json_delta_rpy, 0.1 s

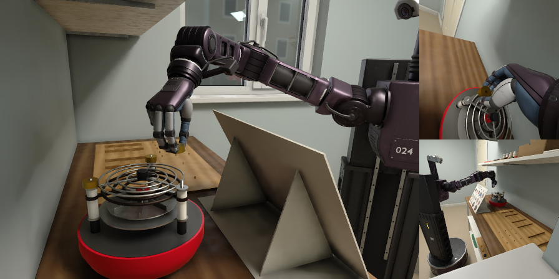R 506 -490 245, 1 5 -100, 98 -17 0, 18, tips 13 21 104, 20 53 105, 5 52 106, -8 36 47, -18 35 43. Base. Camera 920 -287 375, -92 -31 -25, -33 94 2

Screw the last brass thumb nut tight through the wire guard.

{"arm": {"position": {"x": 0.5, "y": 0.0, "z": -4.9}, "grip": 0.04}}
